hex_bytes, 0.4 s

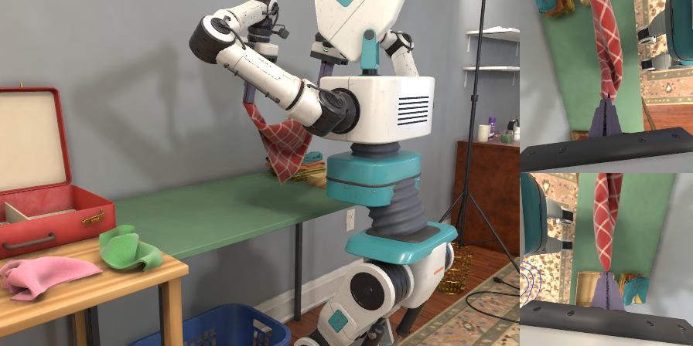R 210 57 1590, -16 97 18, -66 -24 71, 2. L -33 57 1365, -17 97 18, 66 24 -71, 2. Base. Camera 421, 0 20 98, 100 0 0

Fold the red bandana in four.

7CC69498A90B7F27FEF458379759876D58037FAFFF800800800
